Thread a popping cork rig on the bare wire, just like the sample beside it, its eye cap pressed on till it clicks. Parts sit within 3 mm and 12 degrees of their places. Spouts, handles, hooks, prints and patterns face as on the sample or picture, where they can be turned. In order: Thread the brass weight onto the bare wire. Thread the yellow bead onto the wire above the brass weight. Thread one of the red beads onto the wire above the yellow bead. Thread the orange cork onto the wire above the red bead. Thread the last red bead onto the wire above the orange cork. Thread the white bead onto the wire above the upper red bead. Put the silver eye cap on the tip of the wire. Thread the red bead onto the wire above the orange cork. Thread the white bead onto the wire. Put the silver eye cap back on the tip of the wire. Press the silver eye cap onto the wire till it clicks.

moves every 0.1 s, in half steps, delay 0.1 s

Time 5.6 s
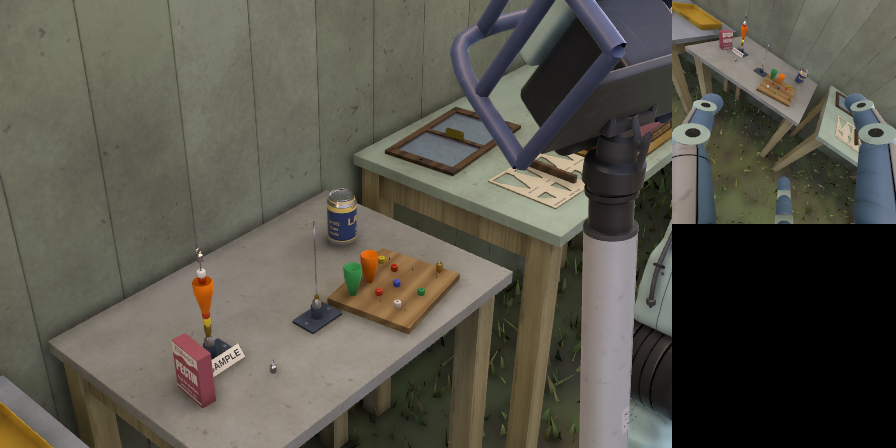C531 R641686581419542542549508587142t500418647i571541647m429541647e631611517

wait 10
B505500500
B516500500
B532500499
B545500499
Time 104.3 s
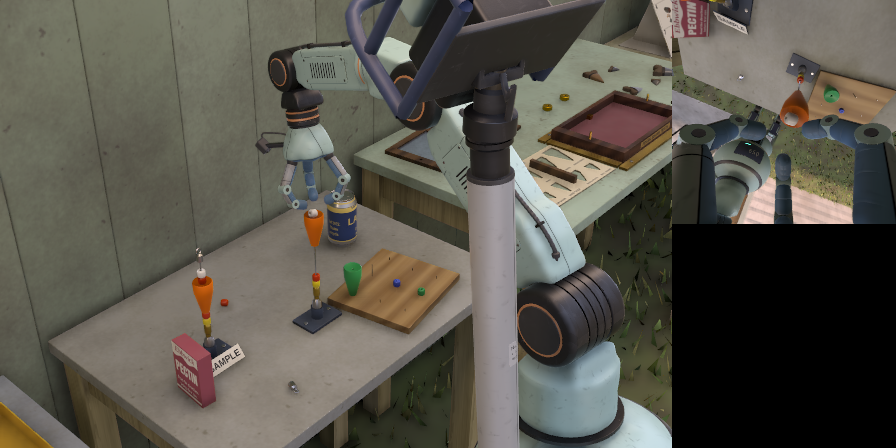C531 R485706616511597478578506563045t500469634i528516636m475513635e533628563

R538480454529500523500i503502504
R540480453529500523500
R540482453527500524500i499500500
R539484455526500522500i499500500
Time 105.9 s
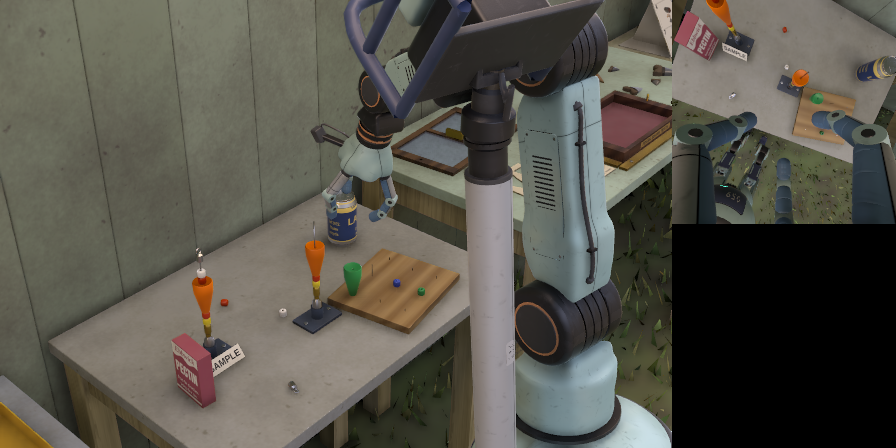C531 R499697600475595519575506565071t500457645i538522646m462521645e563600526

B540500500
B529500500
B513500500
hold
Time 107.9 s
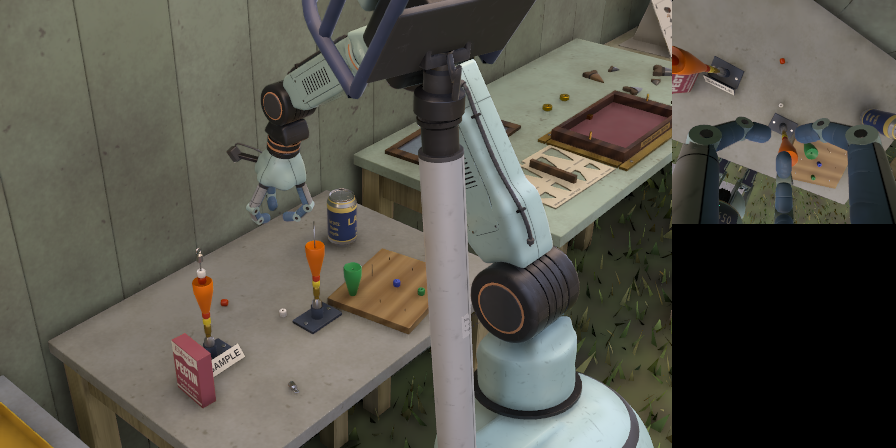C531 R463719621485598510570503572028t500477633i519510633m481511633e529613560

R452584520496492493500t500500499i497499499m503499499
R450586521496492493500t500504498i493496497m507496497
R448588522496494493500t500499502i504502503m497502503
R450588521496494493500
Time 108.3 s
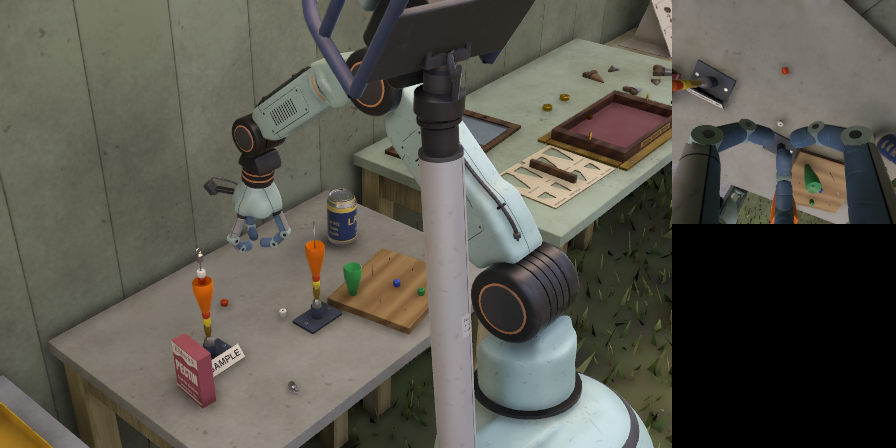C531 R452737626491599506566501575017t500481631i513508630m487508630e515627571

R450584521496494493500
R452584520496494493500
R453582519496494493500
R457570517497494495500
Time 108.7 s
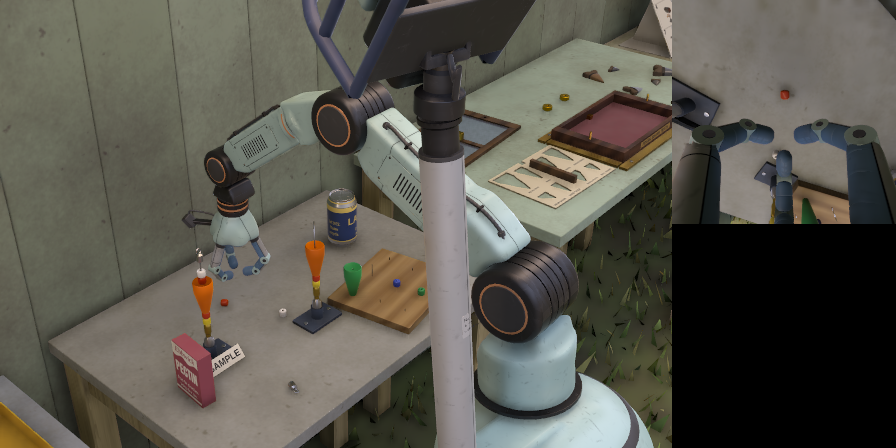C531 R442756630497600502563500578025t500479633i518510633m483510633e502647579

R468554513498496497500
R480536509499496498500
R489518504
hold
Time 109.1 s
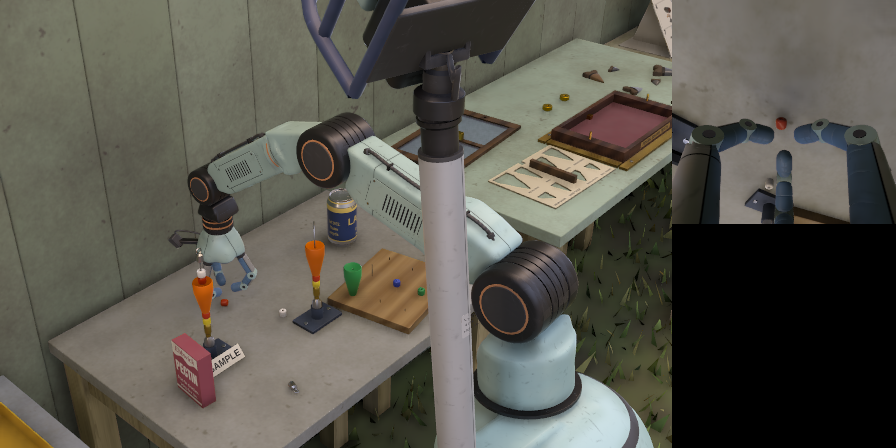C531 R436767632500600500560500580025t500479633i518510633m483510633e496664583

hold
hold
hold
R501510497500498500500
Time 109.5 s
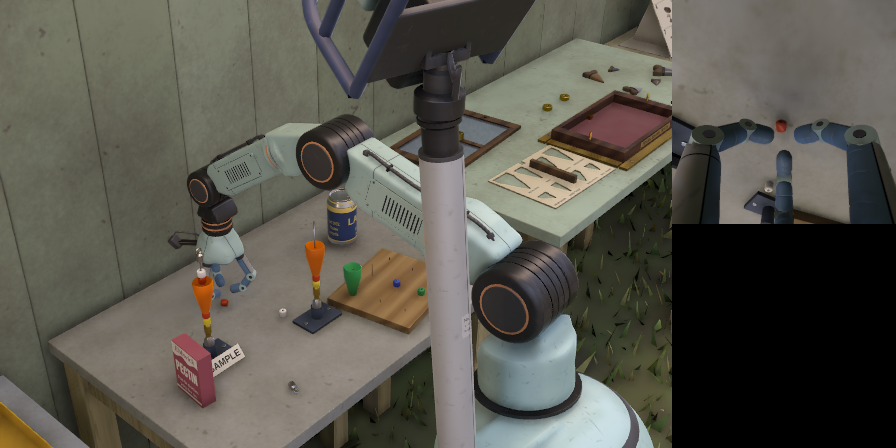C531 R435767632500600500560500580025t500479633i518510633m483510633e495664583

R500524496500496500500
R500530496
R499528498
R500526500
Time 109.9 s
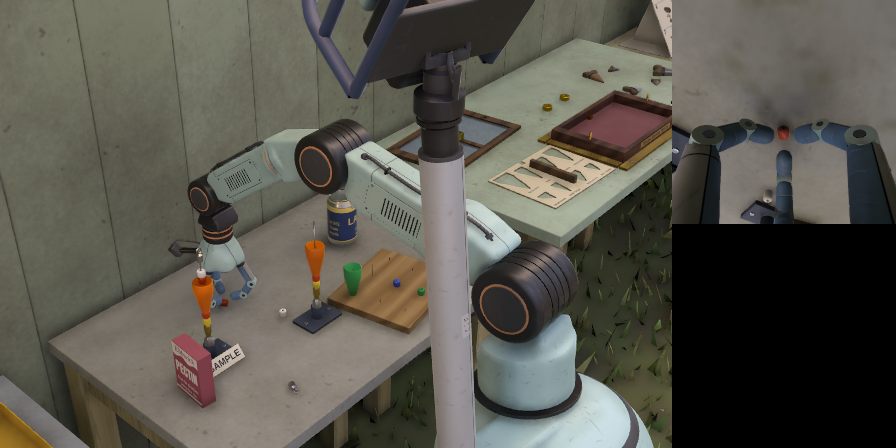C531 R435772631500600500558500581025t500479633i518510633m483510633e495667583

R500524500
R500514500
hold
hold
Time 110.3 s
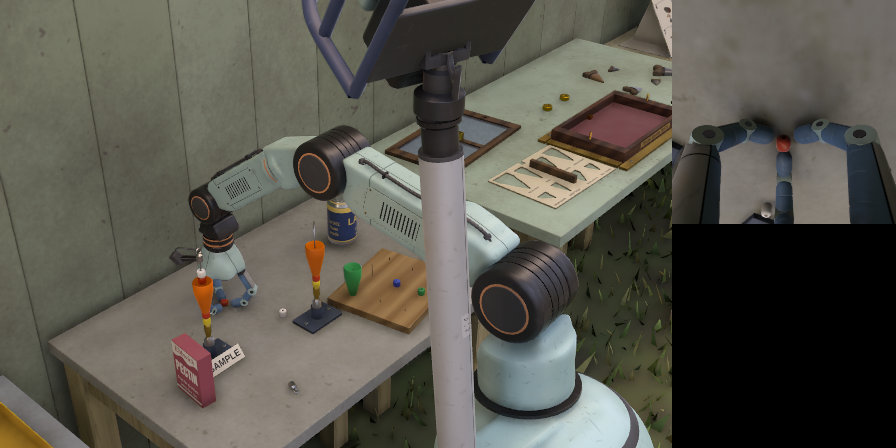C531 R435776631500600500558500581025t500479633i518510633m483510633e494670584

Rt500506500i495497500m504497500
R500500500
Rt500505500i495497500m505497500
Rt500504500i495497500m505497500
Rt500499500i499500500m505497500
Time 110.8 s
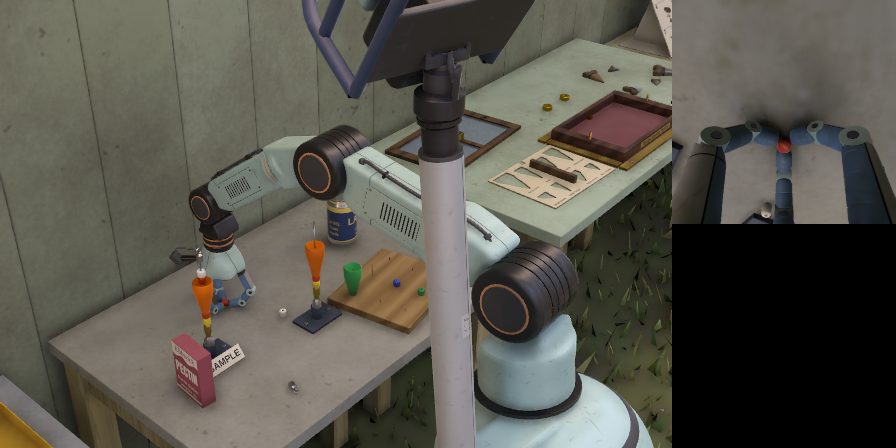C531 R435776631500600500559500581015t500485633i514508633m487507633e494670584

Rt500500499i498499499m501499499
Rt500503498i496497497m503498497
Rt500504498
Rt500503498m502499498
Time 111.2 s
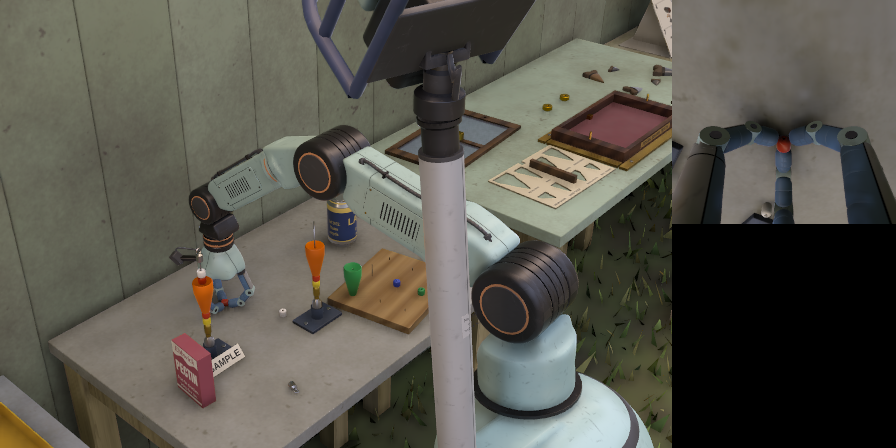C531 R435776631500600500559500581013t500485633i513507633m488506633e494670584

hold
hold
Rt500502499
hold
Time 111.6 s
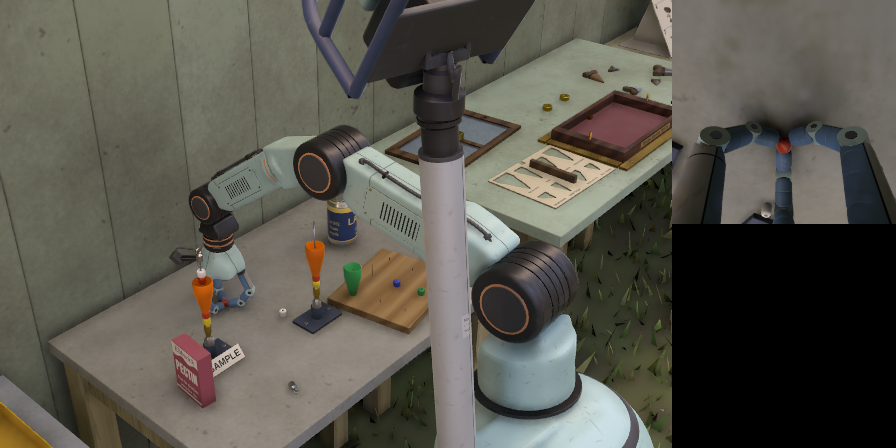C531 R435776631500600500559500581013t500485632i513507633m488506632e494670584

hold
R500488500m503499499
R500472500i496497497
R502452499
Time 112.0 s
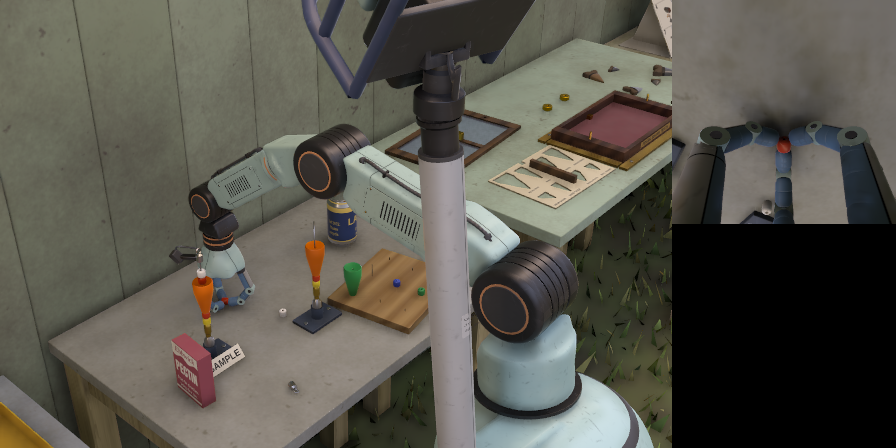C531 R435774631500600501559500581013t500485633i513507633m488507632e494669584

R508440498499498498500m503499498
R518430495505494493500
R528426493510488485500
R542418488513484482500t500503498m503498498
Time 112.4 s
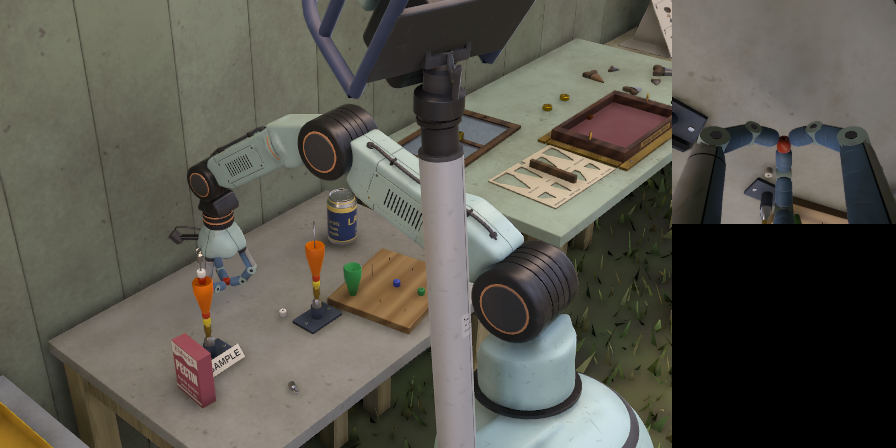C531 R438760631503600503556495583013t500485633i513507633m488507632e496659581

R550410488515480478500
R557408487516480475500
R556408485518480474500
R556408485518480474500
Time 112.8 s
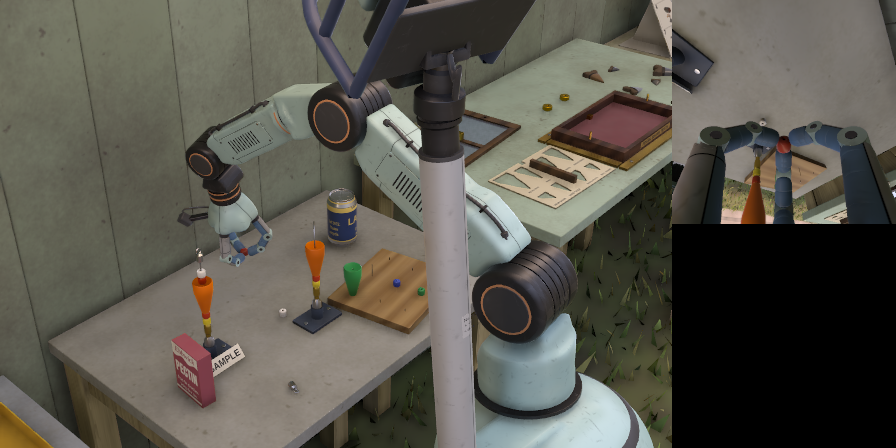C531 R450741629517597517541478588013t500485632i513507633m488506632e501643574

R556408485516480475500
R557406487516480475500
R557408487518480474500
R552418487517478472500
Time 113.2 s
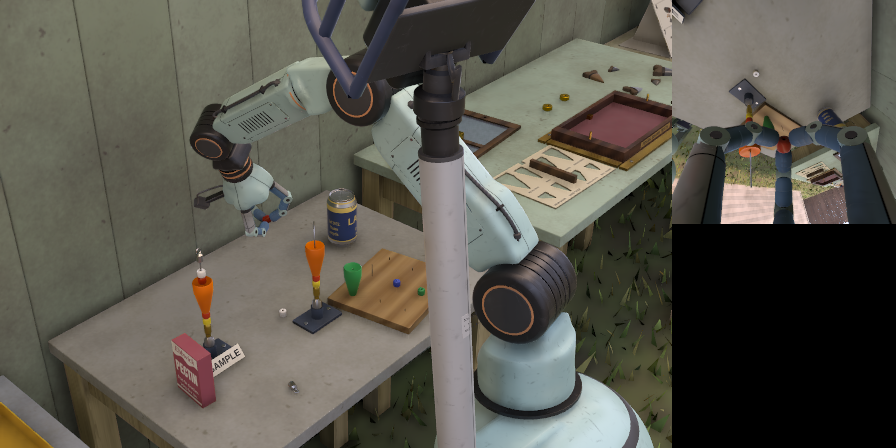C531 R462720626530590533522460589013t500485632i513507633m488506632e509628565

R546432488517478472500
R535454489519478473500
R527476492519480473500
R521490493518478474500
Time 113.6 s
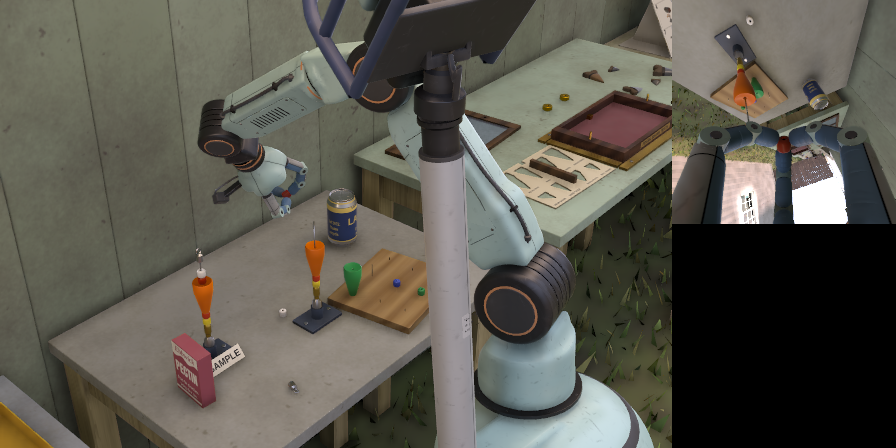C531 R472707624539577550499446584013t500485632i513507633m488506632e515619557

R518496495518478474500
R519498494519478473500
R519502494518480474500
R517502493518480474500
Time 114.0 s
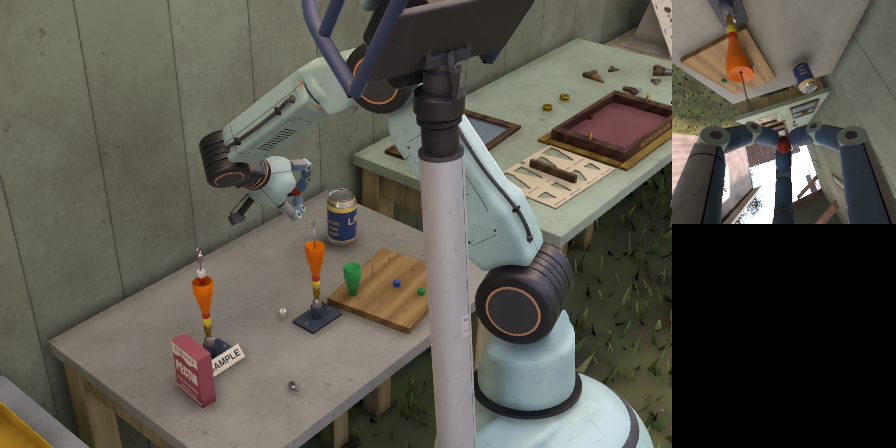C531 R477706624543561567474437573013t500485632i513507633m488506632e515618553

R518504495518478474500
R515504494518476474500
R515504494519478476500
R513506495519480476500
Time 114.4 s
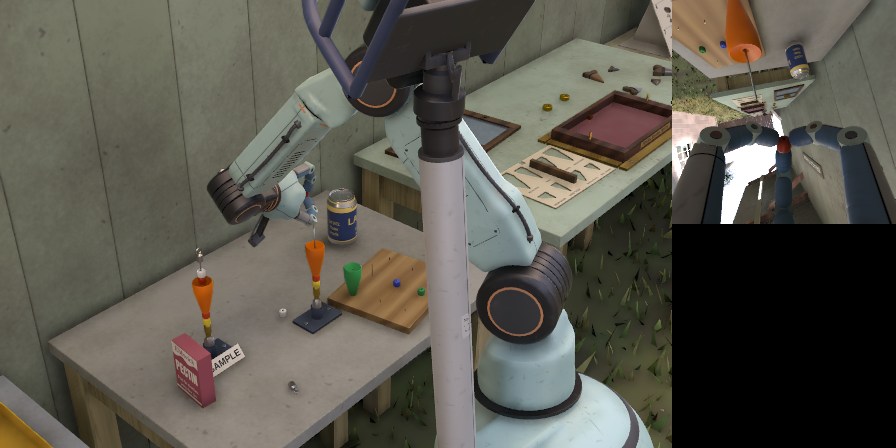C531 R480706623540542581451435558013t500485632i513507633m488506632e513618551

R510508497518478474500
R511510499518478474500
R512512498519478476500i496496497
R511514496519478476500
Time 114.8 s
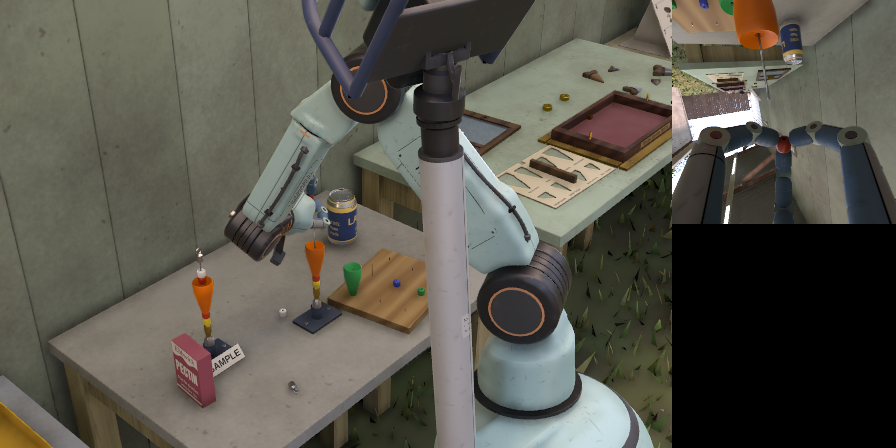C531 R482707623532523592431440540013t500485632i513507633m488506632e510620551

R508516498517480477500
R505516497513482479500
R503514498511486483500
R502510499509490488500
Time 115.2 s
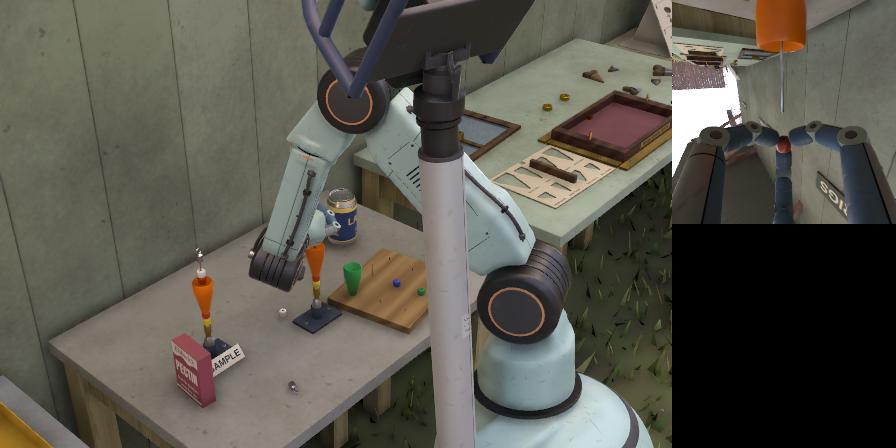C531 R483710622521508598417449522013t500485632i513507633m488506632e505625552

R500506500507494492500
hold
hold
hold
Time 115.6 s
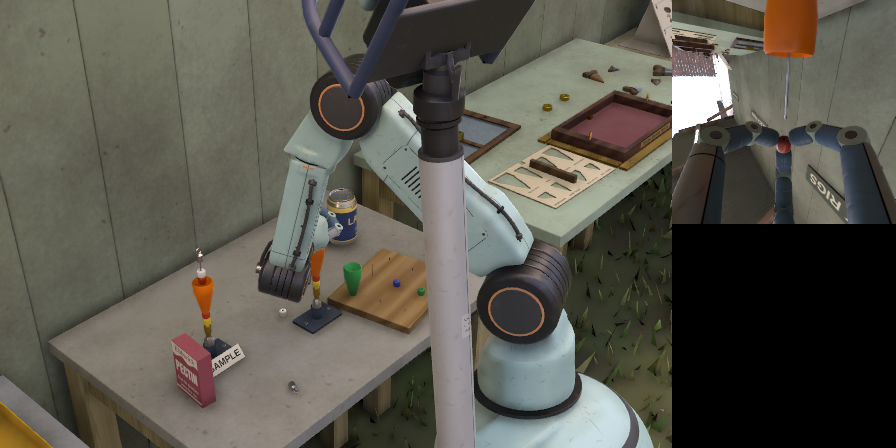C531 R483711622517503598414452517013t500485632i513507633m488506632e502628554

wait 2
R500512500
R499522498
R499522498
R499520498
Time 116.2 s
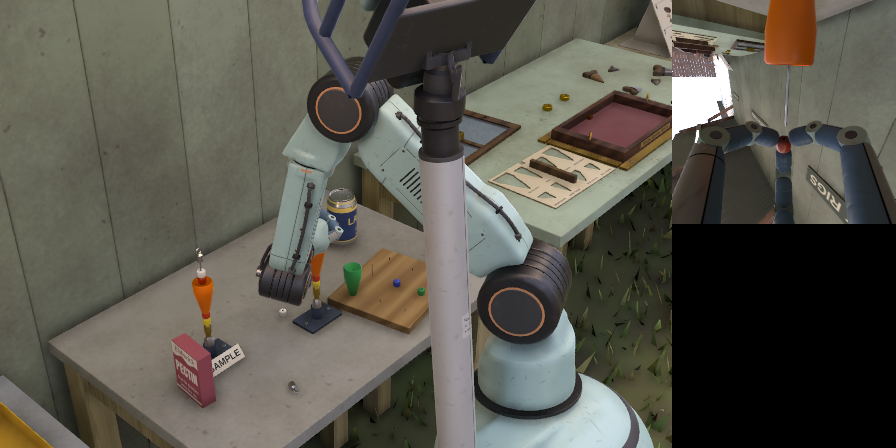C531 R483713622518503598414452517013t500485632i513507633m488506632e501629554

R500518500
R500516500
R500516500
R500514500
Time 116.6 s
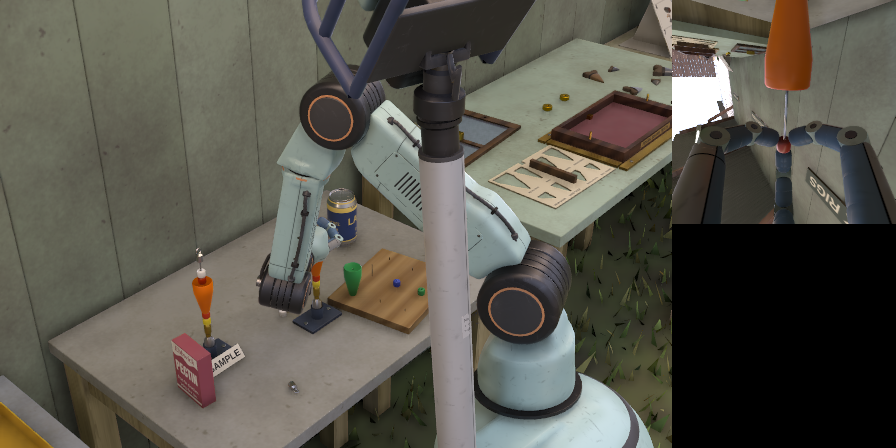C531 R483717622517503598414452517013t500485632i513507633m488506632e498632555

R500510500
hold
hold
hold
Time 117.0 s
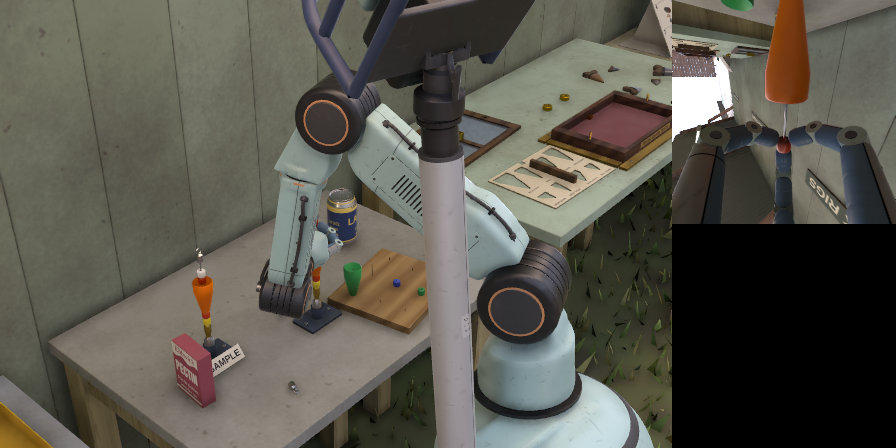C531 R483719622517503598414452517013t500485632i513507633m488506632e497634555

Rt500501499i498498498m502499499
Rt500501500i499500500m501500500
Rt500498500i502501500m498501500
Rt500496500i504502500m496502500
Rt500492500i507504500m492505500
hold
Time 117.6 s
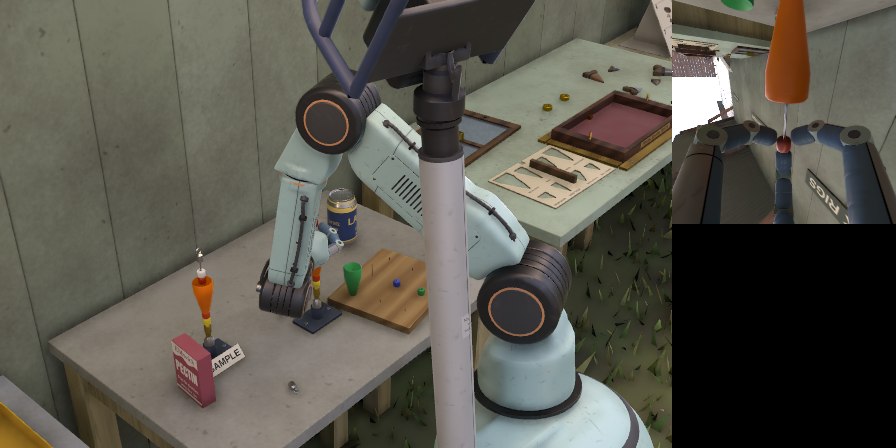C531 R483719622517503598414452517019t500482633i516508633m486508632e497634555

Ri503502500
Rt500499500
hold
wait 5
R497498483t500502499i497499499m502499499
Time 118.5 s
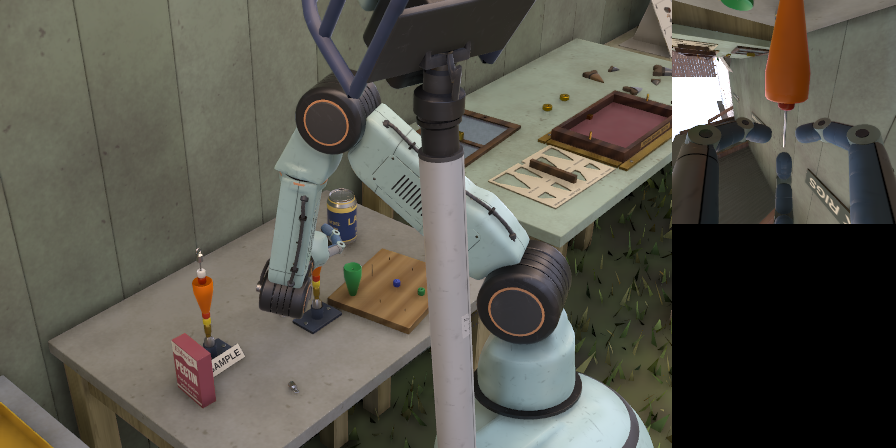C531 R483719622517503598414452517031t500477633i520511633m480512633e497634555

R492498465t500505498i494497497m506497497
R482496455497500502500t500502499i497499499m502499499
R476494454491502505500t500504498i495497497m505497497
R479492470480508509500t500499502i502501502m498501502
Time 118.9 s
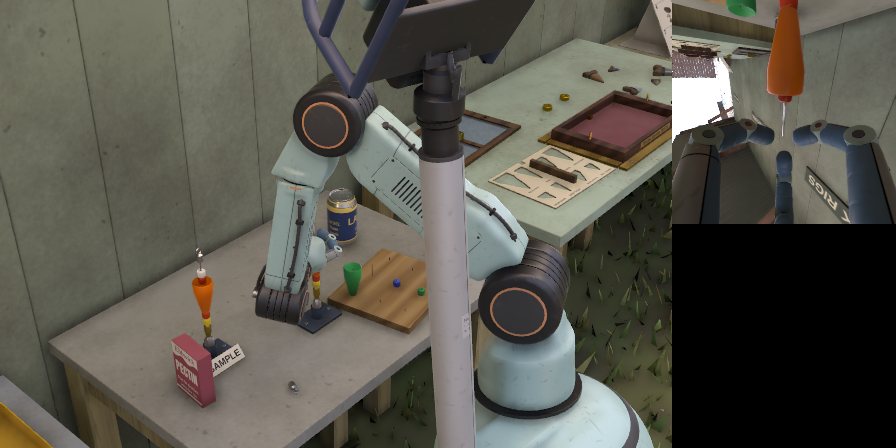C531 R481719615517504598414452517023t500480631i516509631m483510631e496633551

R484492493470512512500t500499502m498501502
R488492507468512516500
R485492511468512516500t500499500
R484492511467512514500
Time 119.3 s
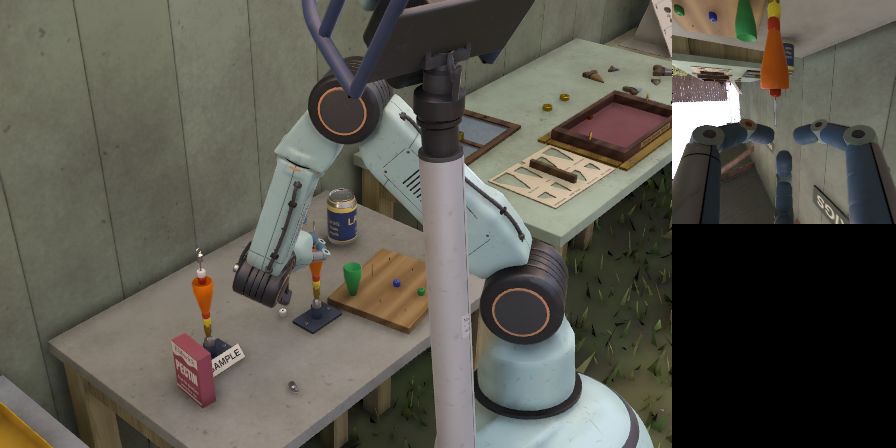C531 R478718612523524594420449533025t500480633i517510633m482510632e502625547

R483490514467512514500
R485490518468512516500
R483490519468512516500
R482492517467510514500
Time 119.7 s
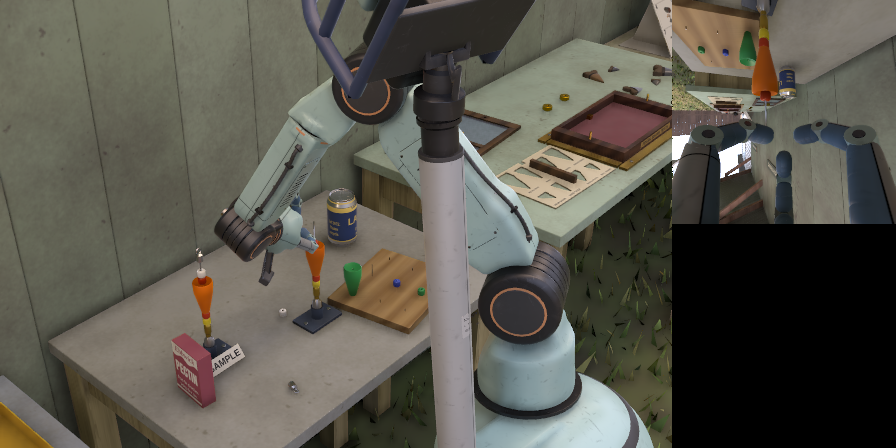C531 R474717615527549583429452552026t500479633i518510633m482510632e511619548

R482492517465510515500
R484492516468512516500
R485494518468512516500
R486498517468512516500
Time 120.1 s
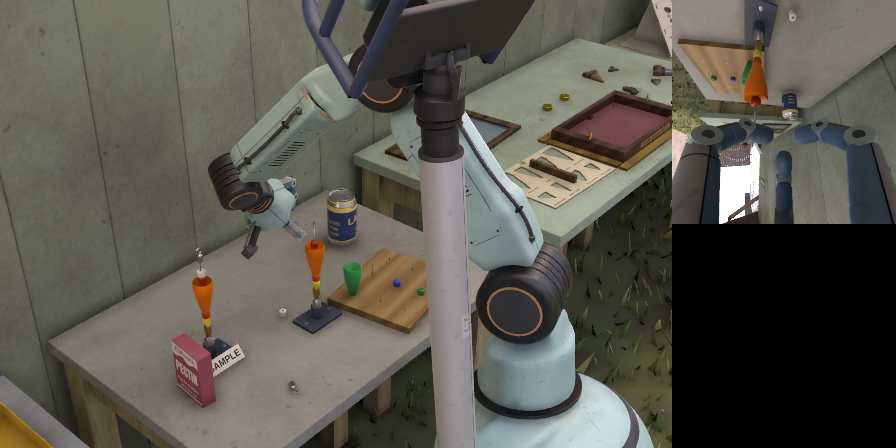C531 R470715618527571565440460569026t500479633i518510633m482510632e516616551

R486498517468512516500
R486500517467512514500
R488504516467512514500
R490508515468512516500
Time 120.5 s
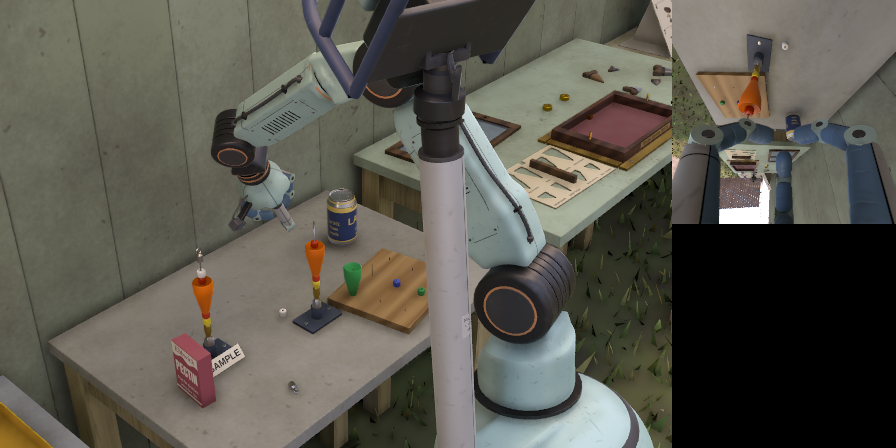C531 R467716620523588542450473582026t500479633i518510633m482510632e518617556

R490518515468512516500
R492552514473510513500
R495586512480506509500
R499604507485504506500
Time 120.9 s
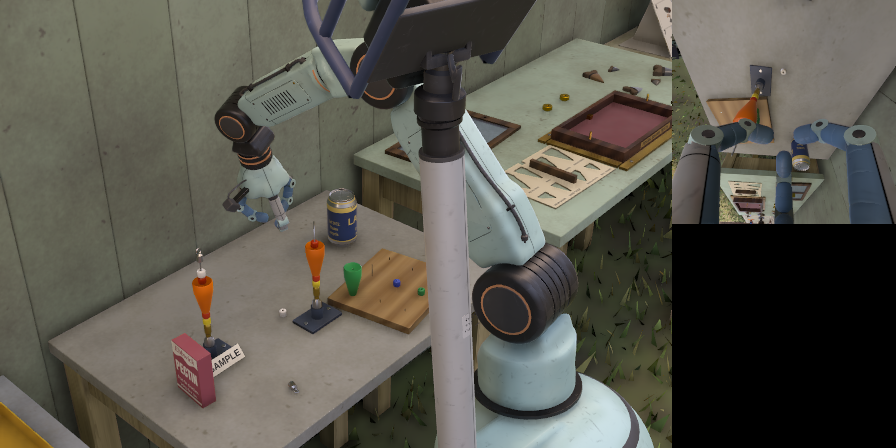C531 R465722623516597519460489591026t500479633i518510633m482510632e517622564

R503608501488504507500
R506608499488506507500
R507608501488504507500
R505604502490504506500
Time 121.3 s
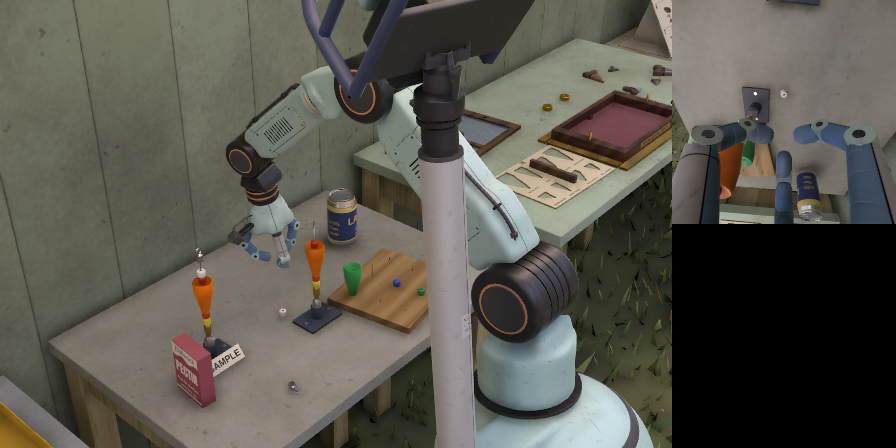C531 R465745623512599508463497593026t500479633i518510633m482510632e511632573

R504596500491504505500
R504572500493502504500
R504546500495502503500
R502524499
